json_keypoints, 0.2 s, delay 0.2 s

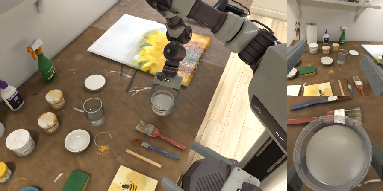R 359 -284 62, 40 52 -75, 80 -60 0, 90. L 468 85 367, 54 -84 -7, -83 -53 -14, 104. Camera 603 243 832, -19 -61 -77, -95 30 -1
{"right": {"points": [311.7, -347.3, 152.8, 315.4, -251.2, 62.5, 403.0, -317.5, 62.3]}, "left": {"points": [402.7, 184.9, 375.9, 416.3, 51.6, 358.6, 519.8, 117.6, 376.3]}}

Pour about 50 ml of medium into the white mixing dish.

{"right": {"points": [380.3, -310.2, 199.1, 387.7, -215.4, 108.7, 470.5, -281.6, 108.2]}, "left": {"points": [403.1, 185.8, 375.5, 416.7, 52.5, 358.3, 520.2, 118.4, 375.9]}}
